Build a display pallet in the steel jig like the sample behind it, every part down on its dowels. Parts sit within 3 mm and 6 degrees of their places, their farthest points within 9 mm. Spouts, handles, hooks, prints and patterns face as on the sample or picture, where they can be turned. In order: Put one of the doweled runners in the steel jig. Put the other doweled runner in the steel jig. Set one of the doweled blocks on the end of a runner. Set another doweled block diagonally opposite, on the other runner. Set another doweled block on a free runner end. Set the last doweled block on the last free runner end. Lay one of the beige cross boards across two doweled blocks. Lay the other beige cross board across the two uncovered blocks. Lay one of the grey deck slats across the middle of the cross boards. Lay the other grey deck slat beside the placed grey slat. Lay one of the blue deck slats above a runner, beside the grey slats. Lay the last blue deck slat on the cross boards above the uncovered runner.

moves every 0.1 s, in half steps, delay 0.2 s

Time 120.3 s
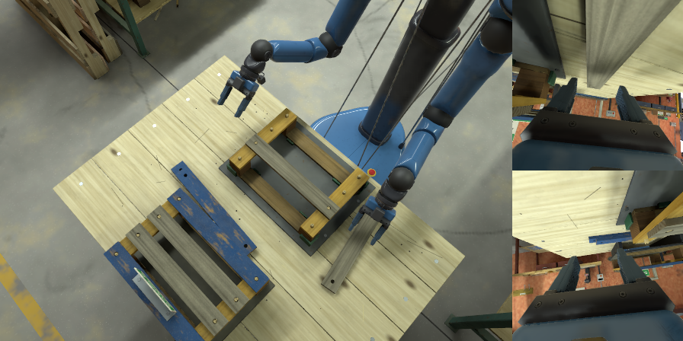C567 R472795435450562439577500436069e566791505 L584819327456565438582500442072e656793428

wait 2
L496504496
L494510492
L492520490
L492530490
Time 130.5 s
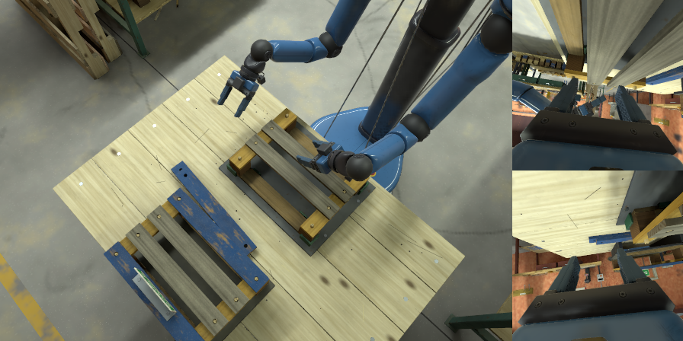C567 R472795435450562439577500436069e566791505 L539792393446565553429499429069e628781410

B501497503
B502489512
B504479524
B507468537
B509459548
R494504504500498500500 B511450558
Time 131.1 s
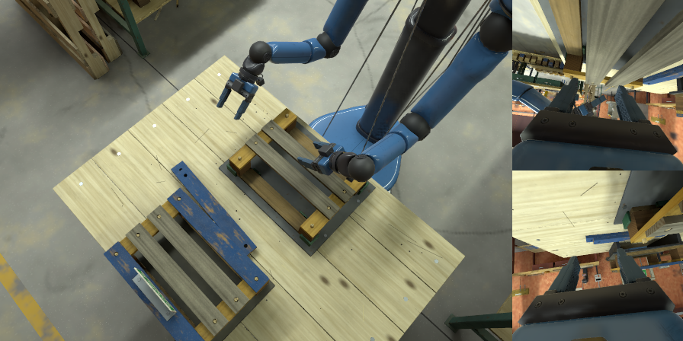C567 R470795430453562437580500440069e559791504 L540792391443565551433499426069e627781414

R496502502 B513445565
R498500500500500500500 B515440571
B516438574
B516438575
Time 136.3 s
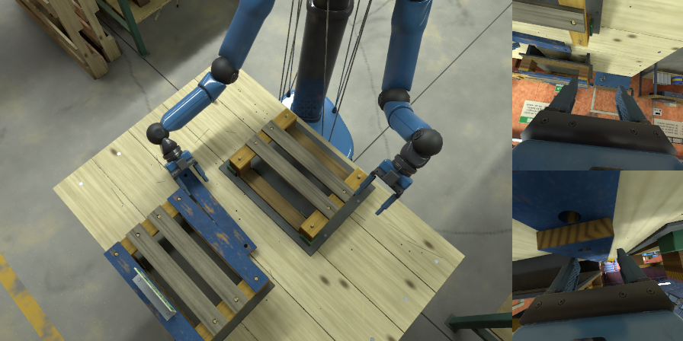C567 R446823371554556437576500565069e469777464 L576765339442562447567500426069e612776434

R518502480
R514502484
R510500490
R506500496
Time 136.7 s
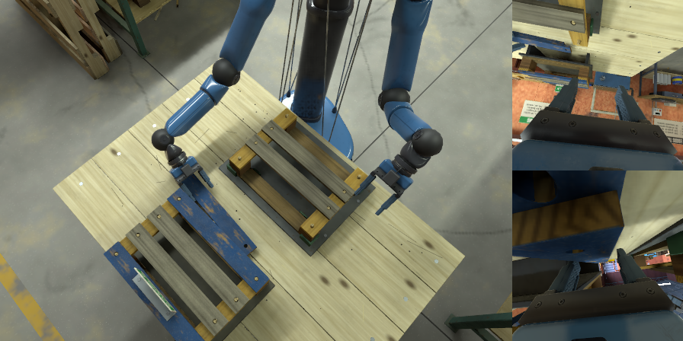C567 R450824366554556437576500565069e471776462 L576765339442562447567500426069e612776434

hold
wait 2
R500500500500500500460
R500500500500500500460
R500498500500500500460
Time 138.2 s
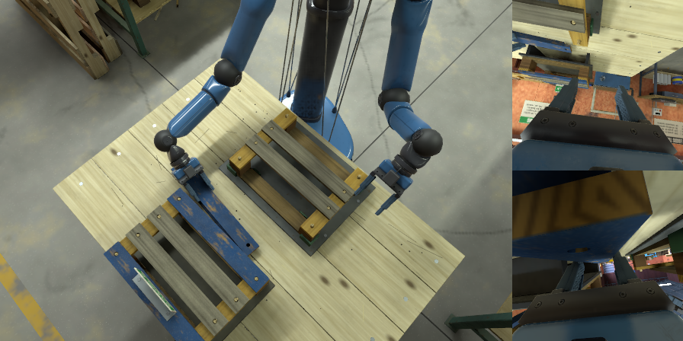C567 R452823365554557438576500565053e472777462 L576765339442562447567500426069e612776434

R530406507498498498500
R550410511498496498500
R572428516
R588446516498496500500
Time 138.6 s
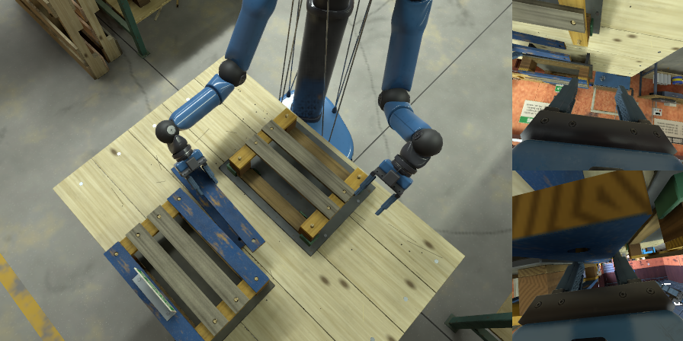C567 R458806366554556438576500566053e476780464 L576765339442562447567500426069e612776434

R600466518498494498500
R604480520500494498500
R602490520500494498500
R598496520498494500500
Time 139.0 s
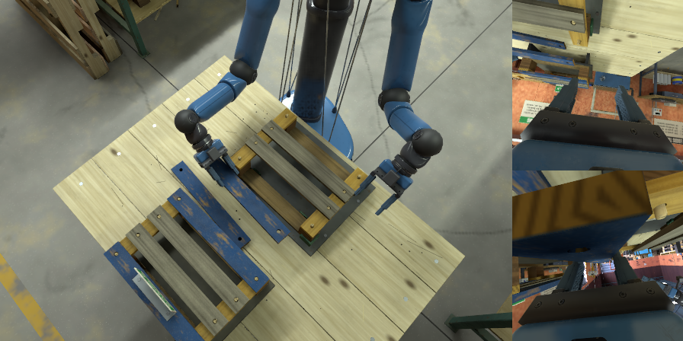C567 R478796370556556439574500568053e485785469 L576765339442562447567500426069e612776434

R584502518
R562512513500496498500
R538516507
R514512502
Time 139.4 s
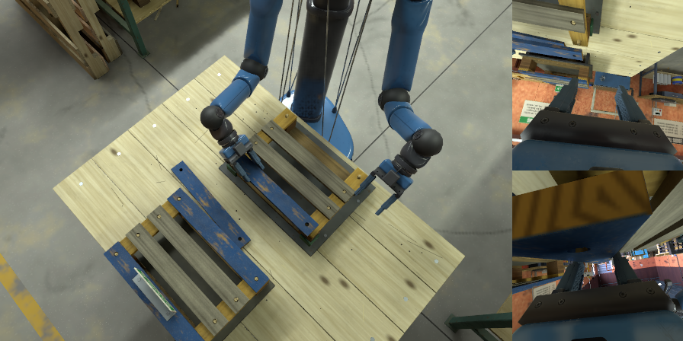C567 R499796374558557441571500570053e496790477 L576765339442562447567500426069e612776434

R502506500
hold
R500500502498500500500
hold
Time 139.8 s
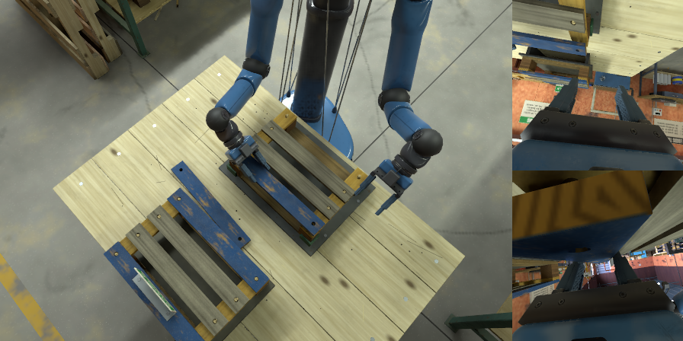C567 R501798374559556442571499571053e497790478 L576765339442562447567500426069e612776434

hold
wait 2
R500500502
R500504504
R500512504
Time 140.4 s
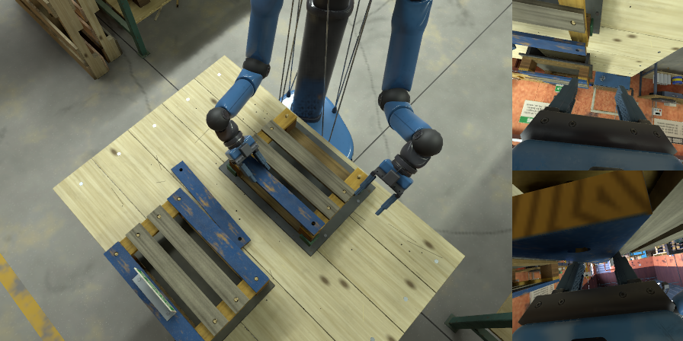C567 R501799374558556441571500571053e497790479 L576765339442562447567500426069e612776434

R500518502
R500520502
R500520502
R500522502
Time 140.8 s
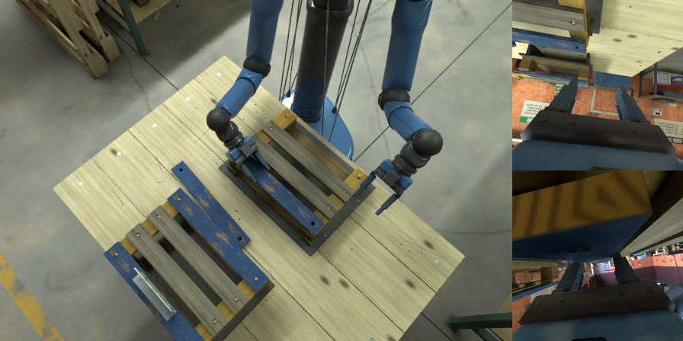C567 R501802375559556441571500571053e498791480 L576765339442562447567500426069e612776434

R500522502504500502500
R500518502
R500520502504500504500
hold
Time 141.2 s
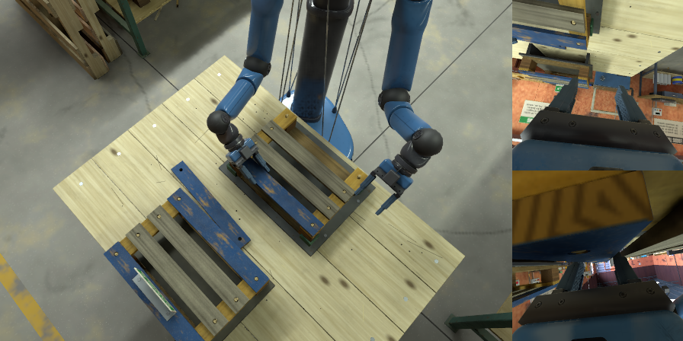C567 R501804375559555441571500571053e498791480 L576765339442562447567500426069e612776434

hold
R500514502504500502500
R500506502
R500502502502500500500
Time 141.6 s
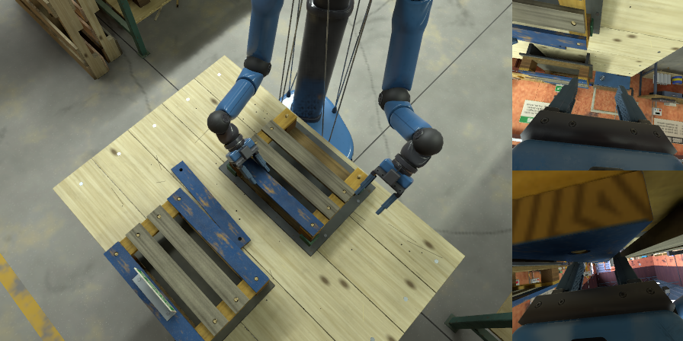C567 R501804375558555441571501571053e498791480 L576765339442562447567500426069e612776434

R500498502
hold
hold
hold
R500498502502500500518
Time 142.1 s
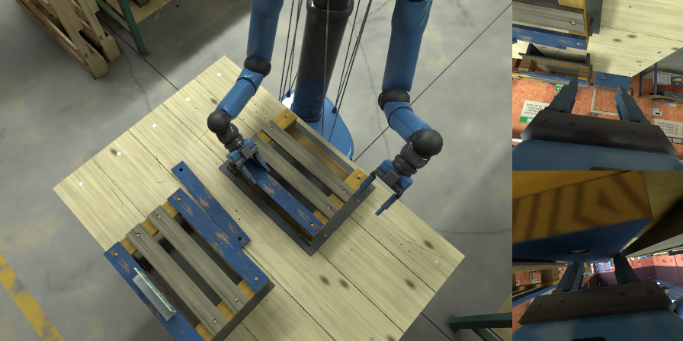C567 R501804375558556441571500571053e498791481 L576765339442562447567500426069e612776434

hold
hold
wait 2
R500500500
R500496500
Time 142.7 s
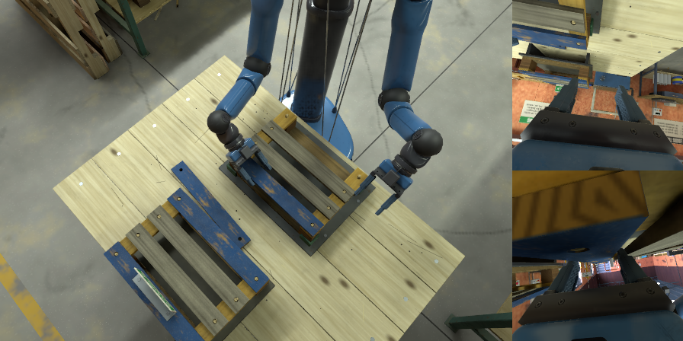C567 R501804375558556441571500571071e498791480 L576765339442562447567500426069e612776434

R500488500
R494472500
R484454500
R460450501500502502500
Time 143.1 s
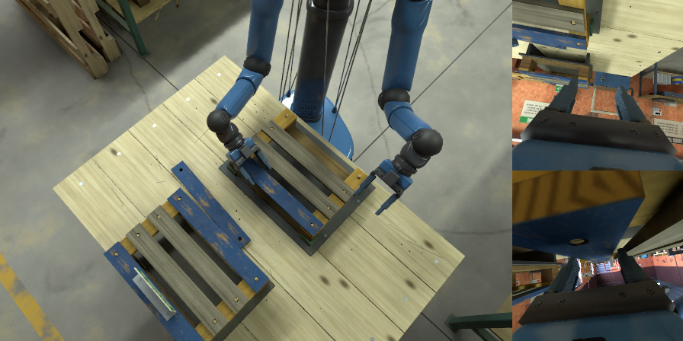C567 R501802375558556442571500571071e498791480 L576765339442562447567500426069e612776434

R430462500502502502500
R410478500504502502500
R402490500504504504500
R400496500504504504500
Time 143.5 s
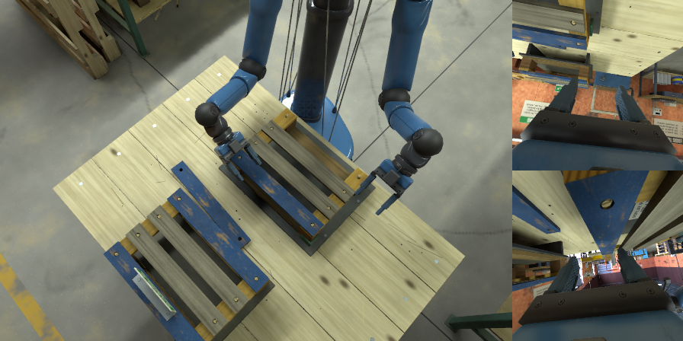C567 R489793375557557441572500570071e493789476 L576765339442562447567500426069e612776434

R402500500504504502500
R404508502502504502500
R404520502502504504500
R410534502504504504500
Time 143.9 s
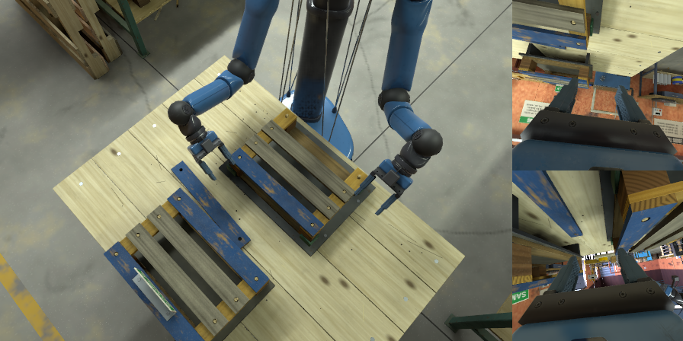C567 R468793375554560441574499568071e483785470 L576765339442562447567500426069e612776434

R420550500504504504500
R434564501
R454574501502502502500
R474572501
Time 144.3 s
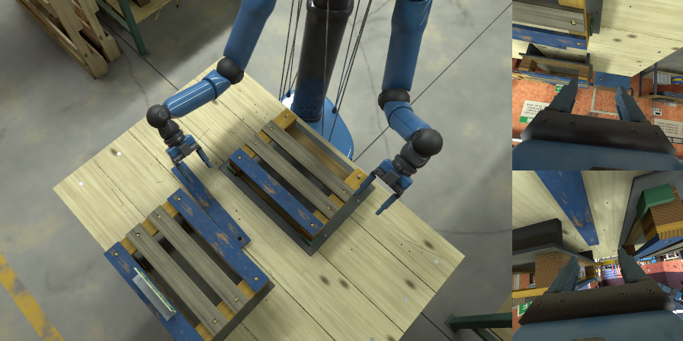C567 R449802375552562441575500566071e474780467 L576765339442562447567500426069e612776434

R486560500
R494540500
R500520500
R502508500
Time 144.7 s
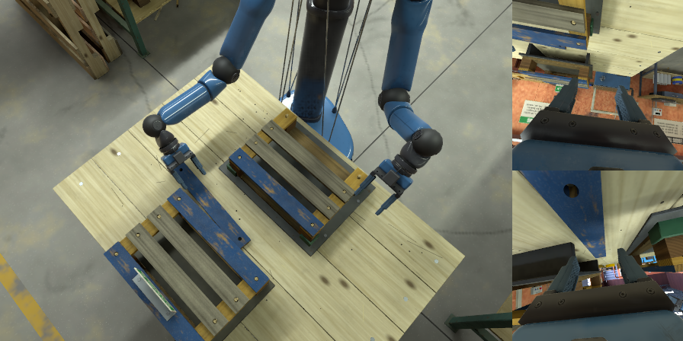C567 R443817375551563442575499566071e470778466 L576765339442562447567500426069e612776434

hold
hold
hold
hold
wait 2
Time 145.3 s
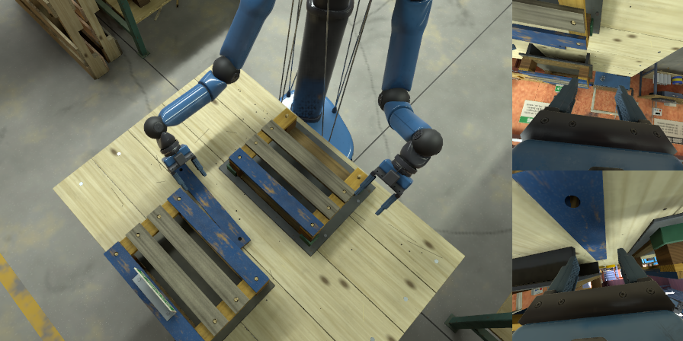C567 R443818375551563442576500565071e470778466 L576765339442562447567500426069e612776434

hold
R502504500
R504510498
R506520496
R506526492
R508528490
R512528486500500502500
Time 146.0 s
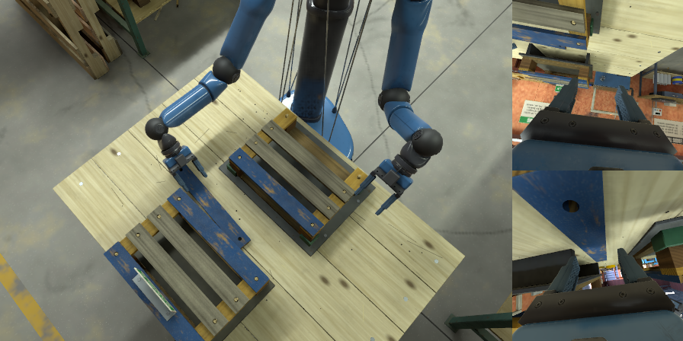C567 R444821375551563442576500566071e471778466 L576765339442562447567500426069e612776434

R516520482
R521512476
R523506475
R523504475
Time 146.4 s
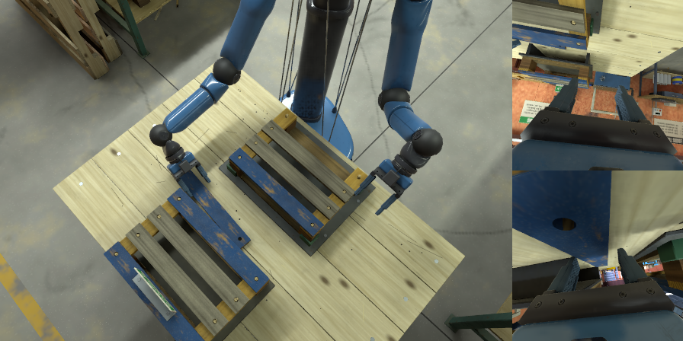C567 R447827371551564442575500566071e472777463 L576765339442562447567500426069e612776434

R518502478
R514500484
R510500490
R506500494
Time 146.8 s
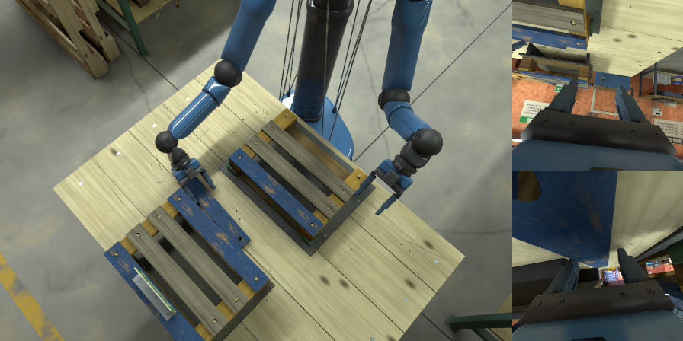C567 R451828366551564442575500566071e472776461 L576765339442562447567500426069e612776434

hold
hold
hold
R500500502500500500460
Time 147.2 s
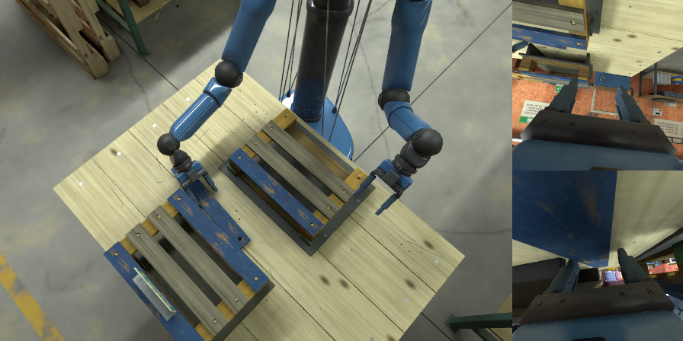C567 R453828365551564442576500566071e473776460 L576765339442562447567500426069e612776434

R500500502500500500460
R500498500500500500460
R500498500
R500498500500500500460
R500500500500500500460
R500500500500500500490
R500500500500500500490
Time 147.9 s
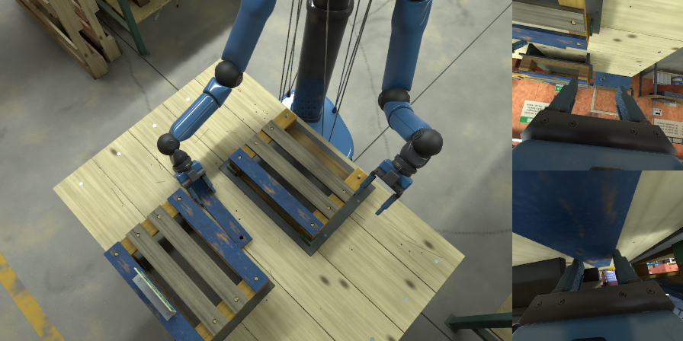C567 R453828365551564442576500566053e473776460 L576765339442562447567500426069e612776434

R502498502500500500490
R506498502
R510488500
R516472500
R518444502
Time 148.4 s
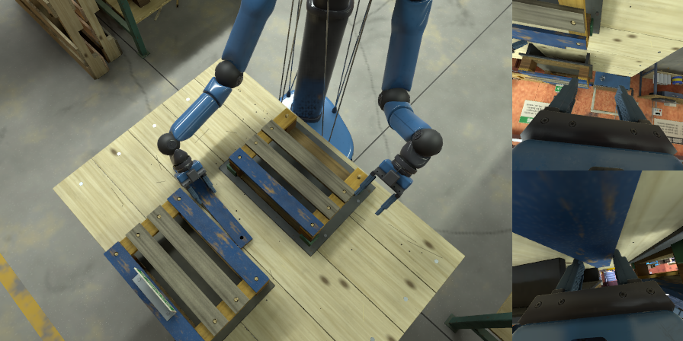C567 R453828365551564442576500565053e473777460 L576765339442562447567500426069e612776434

R516414504
R524400511
R540400519
R557412527
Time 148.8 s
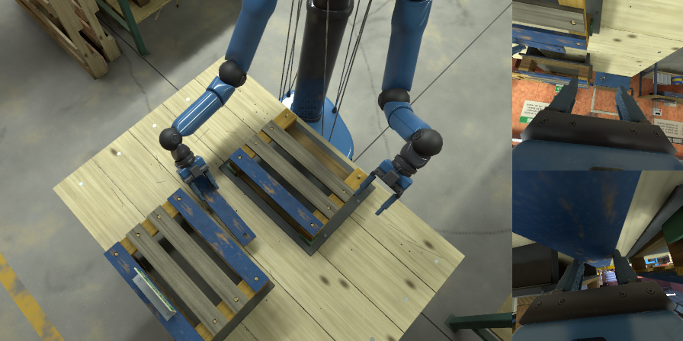C567 R457813365550564442576500565053e477780463 L576765339442562447567500426069e612776434

R573426536498498498500
R587442540500496498500
R593456544500496498500
R597468546
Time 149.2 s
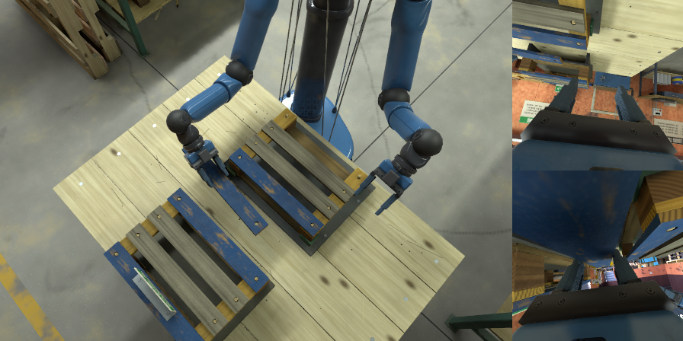C567 R468797371550564442576500565053e483784467 L576765339442562447567500426069e612776434

R599478546498496498500
R601486548
R601492548500496498500
R601496548
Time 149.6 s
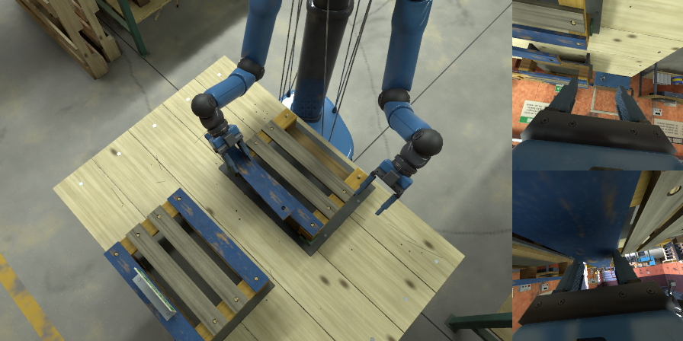C567 R489790380551564443575500567053e493789476 L576765339442562447567500426069e612776434

R601500548500496500500
R599502548
R599502548500496498500
R599504548
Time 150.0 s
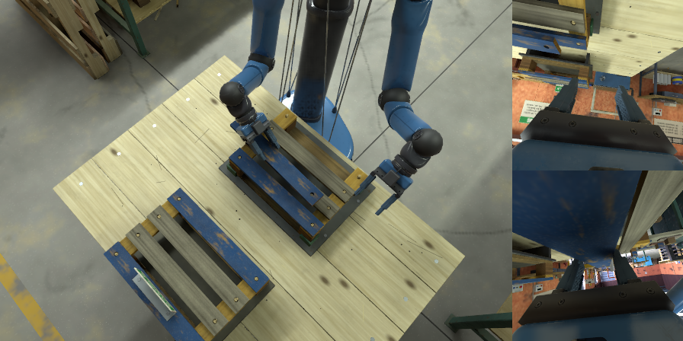C567 R514789392552564444573500568053e504793492 L576765339442562447567500426069e612776434

R599508548498496498500
R597512546
R591518544
R575526538500498500500
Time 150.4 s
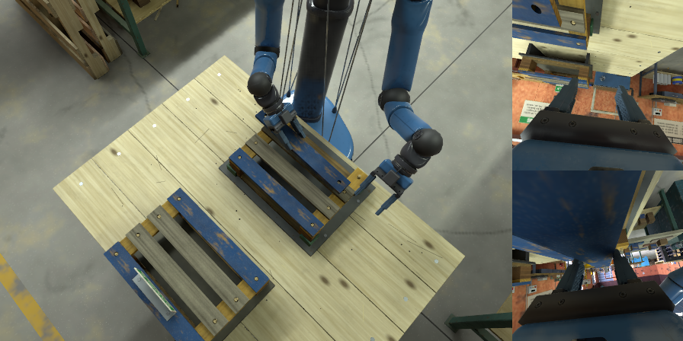C567 R536791402554564445572500570053e507794505 L576765339442562447567500426069e612776434

R551532525500496500500
R528528515
R510518504 L500500500
R502510500
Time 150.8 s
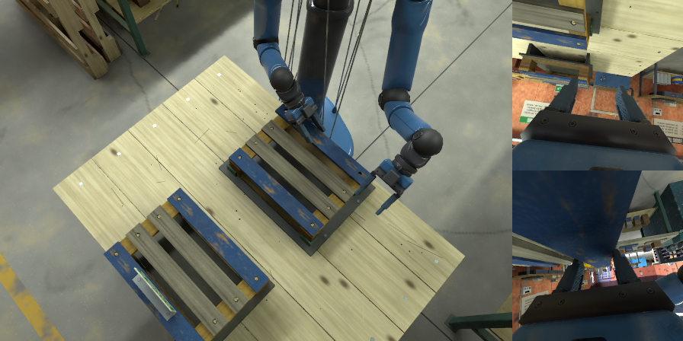C567 R550796409554564445571500571053e505793512 L576765339442562447567500426069e612776434

R500502500
hold
hold
R498500502
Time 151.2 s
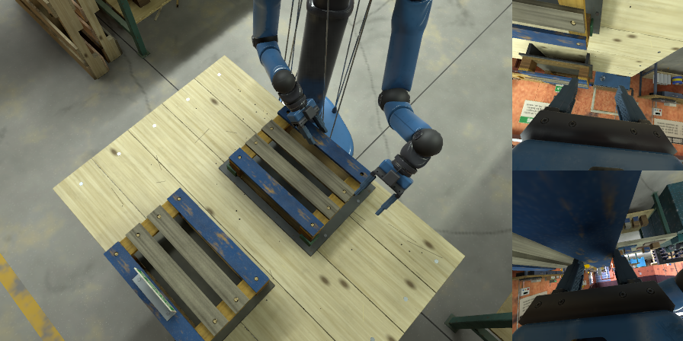C567 R551799410554564446571500571053e505793513 L576765339442562447567500426069e612776434

R498504504
R498512502
R500518502
R500518502
R500520502
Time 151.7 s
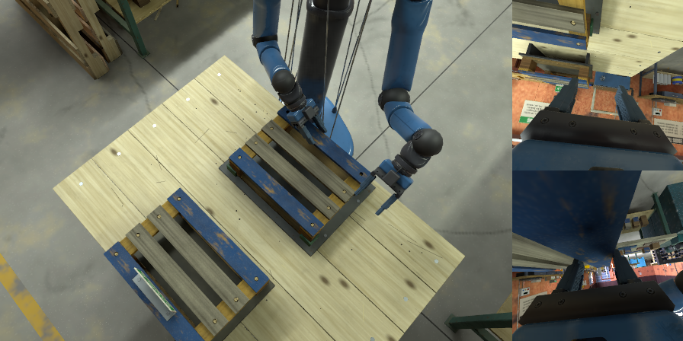C567 R551800410554564446571500571053e505793515 L576765339442562447567500426069e612776434

R500524502502500500500
R500520502504500502500
R500518502
R500520502
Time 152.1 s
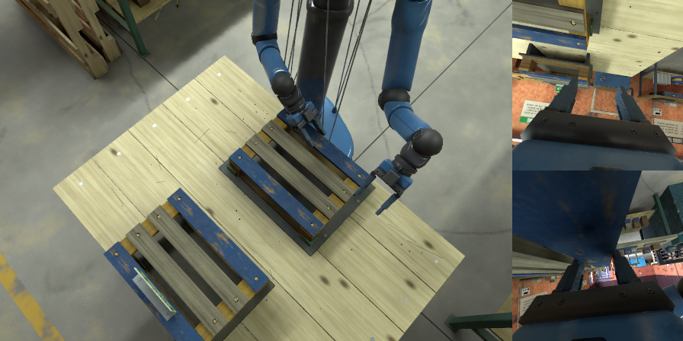C567 R551804410555563445571500571053e504793516 L576765339442562447567500426069e612776434

hold
hold
R500512502
R500506502504500502500
R500502502502500500500
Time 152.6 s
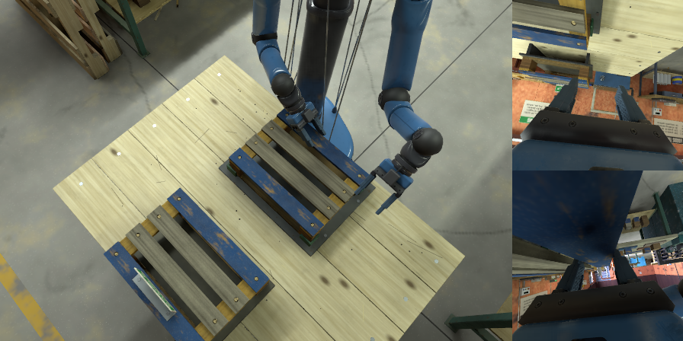C567 R551804410555563445571500571053e504793517 L576765339442562447567500426069e612776434

R500498502
hold
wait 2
R500498500502500500516
hold
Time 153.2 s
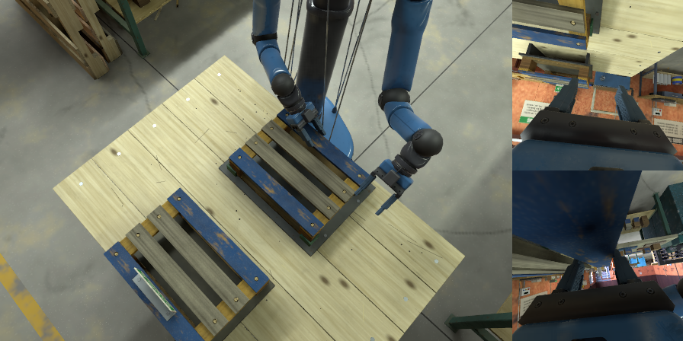C567 R551804410555563445571500571053e504793517 L576765339442562447567500426069e612776434

hold
hold
hold
hold
R500496502
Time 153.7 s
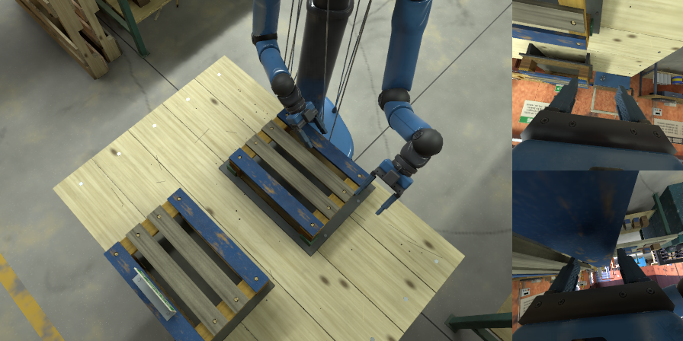C567 R551804410555564445571500571069e504793516 L576765339442562447567500426069e612776434

R500490502
R502476500
R502458498500498500500
R506444492500496500500
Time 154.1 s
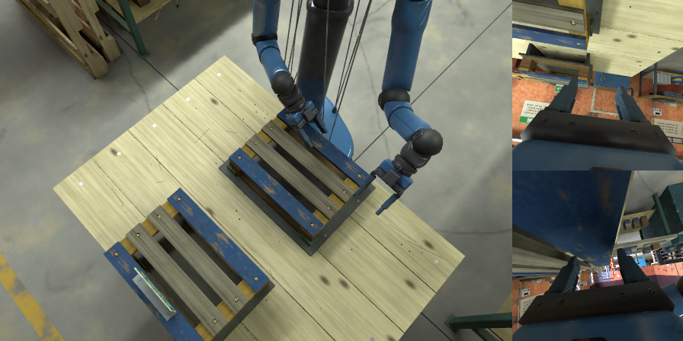C567 R551801410555564446571500571069e505793515 L576765339442562447567500426069e612776434

R512434480498492500500
R521436470498486498500
R527446461498482498500
R527458461498482498500
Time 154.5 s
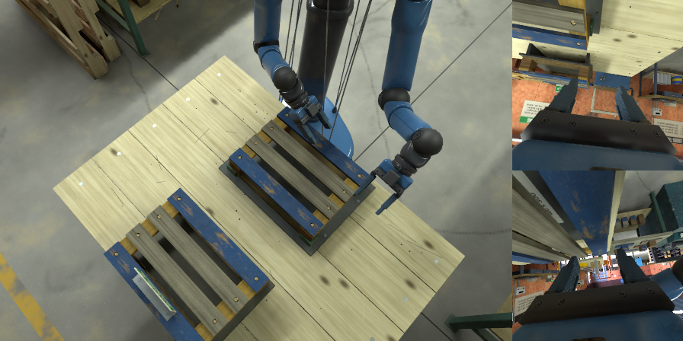C567 R553790407557563448567500574069e506794507 L576765339442562447567500426069e612776434

R523466469498484498500
R514478480500490498500
R508488490
R502494498500498500500
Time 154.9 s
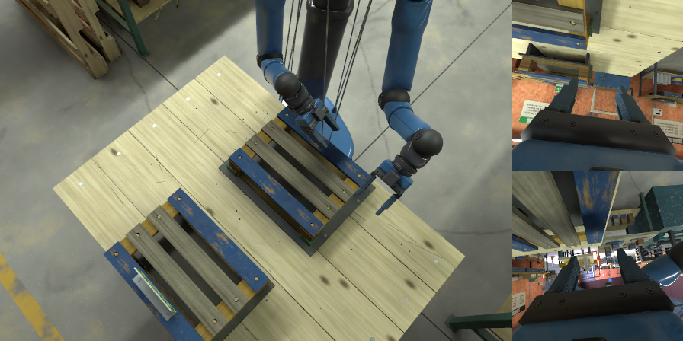C567 R558781399565562455557500582069e510793488 L576765339442562447567500426069e612776434

R500498500
R500500500
hold
hold
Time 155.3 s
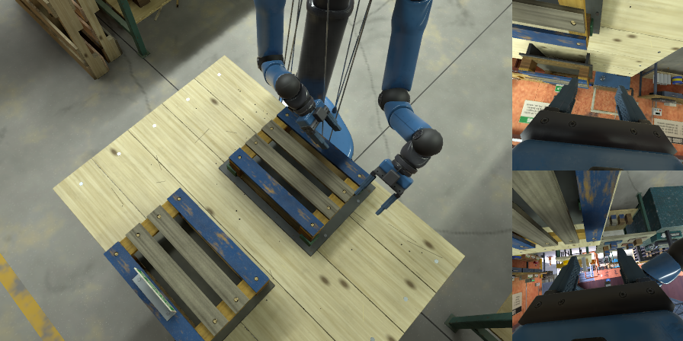C567 R559780399565562456557500582069e510793487 L576765339442562447567500426069e612776434

hold
hold
hold
hold
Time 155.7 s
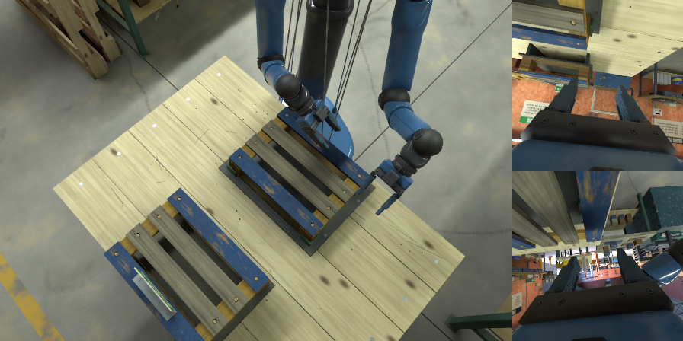C567 R559780399565562456557500582069e510793487 L576765339442562447567500426069e612776434

hold
hold
hold
hold
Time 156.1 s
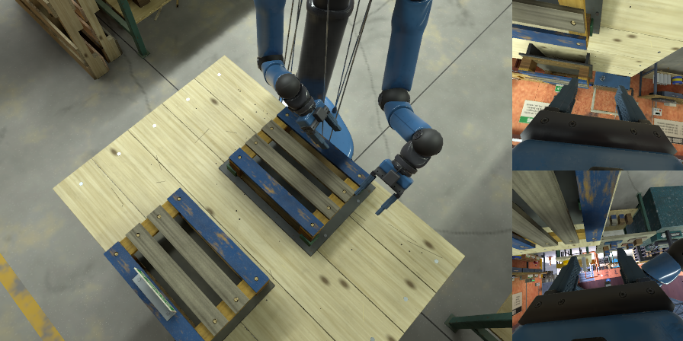C567 R559780399565562456557500582069e510793487 L576765339442562447567500426069e612776434

done
